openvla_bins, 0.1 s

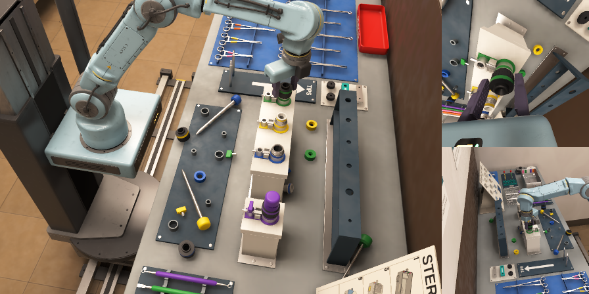R 183 -159 1104, 2 64 77, 88 -38 29, 44. Base. Camera 917, 0 -63 -77

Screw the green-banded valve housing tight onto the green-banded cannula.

125 126 130 127 101 96 156 128 128 128
